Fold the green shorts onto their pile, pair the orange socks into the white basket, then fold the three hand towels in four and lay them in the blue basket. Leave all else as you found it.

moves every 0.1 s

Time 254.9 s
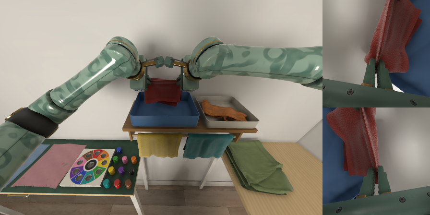C535 R523547362481557580501419558009e600519290 L490547362521557579499581441006e419552300 E500534

hold
hold
hold
hold
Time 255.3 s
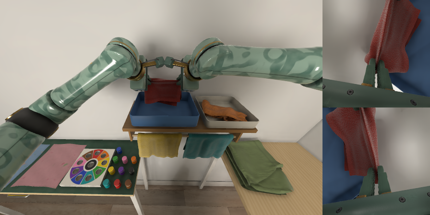C535 R523547362481557580501419558009e600519290 L490547362521557579499581442006e419552300 E500534

hold
hold
hold
hold
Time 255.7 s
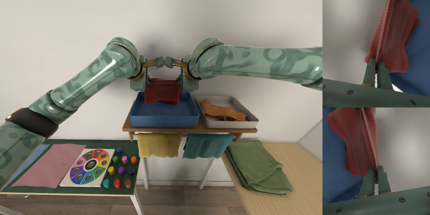C535 R523547362481557580501419558009e600519290 L490547362521557579499581442006e419552300 E500534

hold
hold
hold
hold
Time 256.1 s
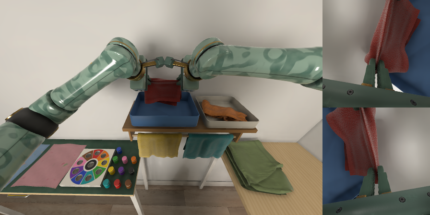C535 R523547362481557580501419558009e600519290 L490547362521557579499581442006e419552300 E500534

hold
hold
hold
hold
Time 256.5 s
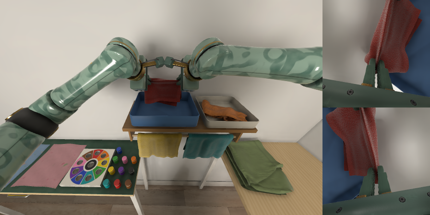C535 R523547362481557580501419558009e600519290 L490547362521557579499581442006e419552300 E500534

R500499501 L499499502
R500498504499500500500 L499498505499500501500
R500497507498500500500 L500498507498500500500
R501497510497500500500 L500497509497500500500
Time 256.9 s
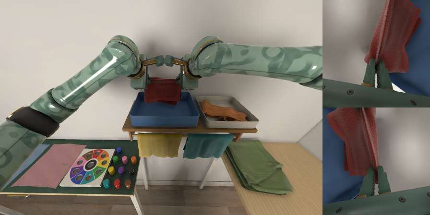C535 R523547364481558579501420560009e599519291 L490547364521559578499580440006e420552301 E500534

R501498511496500500500 L500497511497500500500
R501497512496500500500 L500497512496500500500
R501497513496501500500 L500498512496500500500
R501498512495501500500 L500498511495500500500
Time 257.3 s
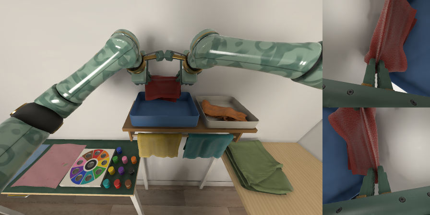C535 R523546369481563575501424564009e596519292 L490546369521563575499576436006e423549302 E500534

R500499510495500500500 L500499510495500500500
R500499508495500500500 L500500508495500500500
R501499506495500500500 L500500505495500500500
R501500504495500500500 L500500503495500500500
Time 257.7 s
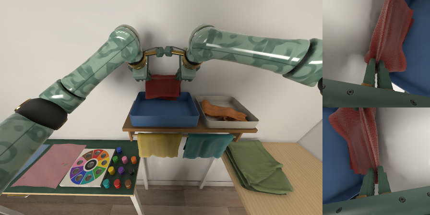C535 R523546373481568571501428570009e592519294 L490546373521568570499572430006e427546303 E500534

R501504502495500500500 L500503502495500500500
R501507500495500500500 L500507501495500500500
R500511498496500499500 L499511499496499500500
R500513496497501499500 L499513496497499500500
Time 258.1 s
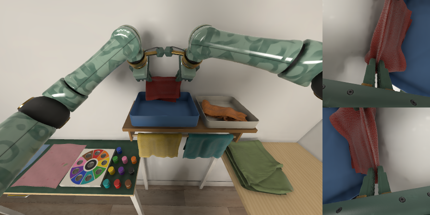C535 R523548374480573565501434575008e591520295 L490548374521573565499567425006e428546303 E500534

R500512493497501500500 L499513492497500500500
R501511489497500500500 L499512489497500501500
R501511486497500500500 L500510487497500501500
R501510486497500500500 L500510486497500500500
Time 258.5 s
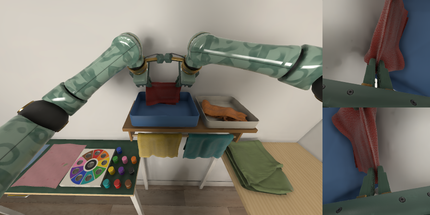C535 R523555369481576562501437578008e592521295 L490554370521576561498563422006e426549303 E500534

R500509487497500500500e505498497 L499509486497500500500
R500510487496500500500e504497497 L499509487496500500500
R500509487495500500500 L499509487495500500500
R501509487494500500500 L500509487494500500500
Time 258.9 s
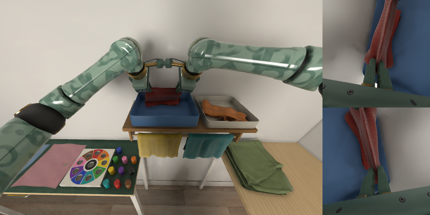C535 R523558365481579558501441581008e594520294 L490558365521579558499560420006e424550302 E500534

R501509487494500500500 L500508487494500500500
R500509487495501500500 L499508487494500500500
R500509487495501500500 L499509488494500501500
R500509488494500500500 L499509488495500501500
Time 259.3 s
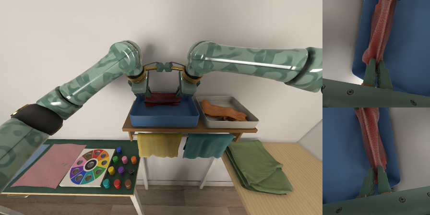C535 R523563358480584551502448585008e595521293 L490563359521584550498552414006e422550302 E500534

R501509489494500500500 L500508488495500500500
R501509489495500500500 L500508489494500500500
R500509489495500499500 L499509489494500500500
R500509489495500499500 L499508489495500500500
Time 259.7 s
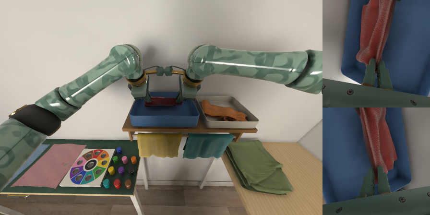C535 R523567354481588544501455589008e596521293 L490567354521588544498545411006e421551301 E500534

R500508490495500500500 L499508490495500500500
R501508491494500500500 L500509491494500500500
R501509492494500500500 L500509491494500500500
R500509492495500500500 L499509492494500500500
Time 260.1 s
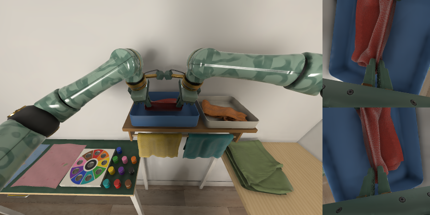C535 R523571350480591537501463593008e596522294 L490571350521591537498538408006e420551301 E500534

R500509492495500500500 L499509492494500500500e501504500
R500508492495500500500 L500508492495500501500
R501508493495501500500 L500507493495500501500
R501508494495501500500 L500507493495500500500
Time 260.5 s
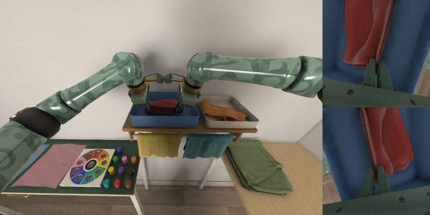C535 R523575347480593530502469595008e596524294 L490575347520593530498531405006e420553301 E500534

R500506495496500500500 L499506495496500500500
R500505496497500500500 L499505496497500500500
R501503497497500500500 L500504497497500500500
R501503497 L500503497
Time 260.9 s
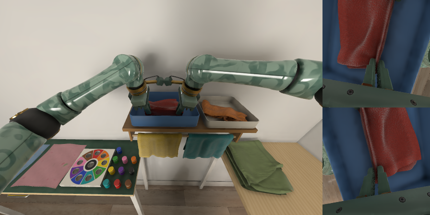C535 R523577345480595525502474597008e596525295 L490577346521595525498526403006e420553301 E500534

hold
hold
hold
R500497500 L499498500
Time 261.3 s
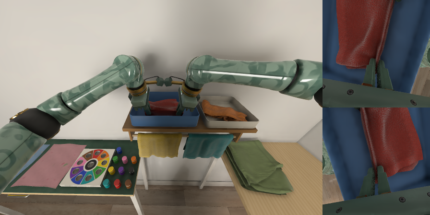C535 R523578345480595525501475597008e596525295 L490577345521595525498526403006e420553301 E500534

R501495500 L500496500
R501492500501500499500 L500493500
R501490500 L500490500501500500500
R500487500501500500500 L499487500
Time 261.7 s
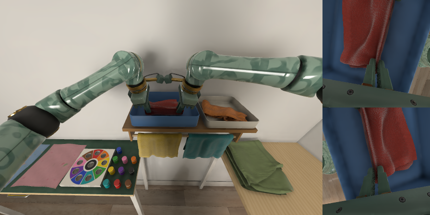C535 R523574345480595526501474597008e595523294 L490574346521595525498526404006e420551301 E500534

R500486500502500500500 L499485500502499500500
R500485501 L500484500
R500485501502500500500 L500485500501500500500
R500486500 L500486501501500500500
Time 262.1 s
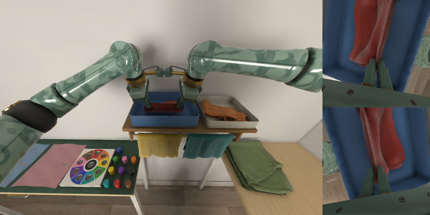C535 R523569346480594528501472596008e595521293 L490569346520594527499528404006e420547301 E500534

R501489500 L500488501502500500500
R501492500501500499500 L500491500
R500494500 L499494500
R500496500 L499497499
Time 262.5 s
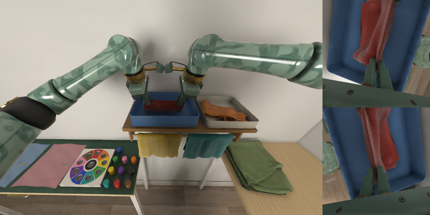C535 R523565346480594529501471596008e595519293 L490565346521594529499530405006e420545301 E500534

hold
hold
L500499500
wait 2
R500502499 L499502499
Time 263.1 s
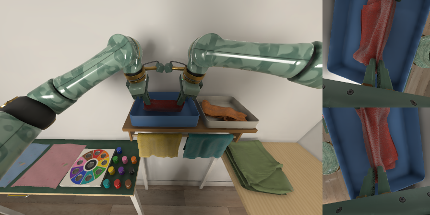C535 R523565346480594529501471596008e595519293 L490565346521594529499530405006e420545301 E500534

R500504498 L499504498499500500500
R501507498499500500500 L500507498
R501509498498501500500 L500509498498500501500
R500511498497501500500 L500511498498500501500
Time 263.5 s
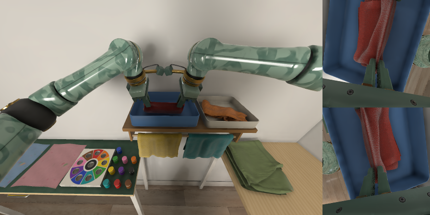C535 R523568345481594528501472596008e595520293 L490568346520594527499528404006e420546301 E500534

R500513497497500500500 L499512498497500500500
R500514497 L499514497497500500500e501512500
R500513498498500500500 L500514497497500500500
R501512498497500500500 L500512497498500500500
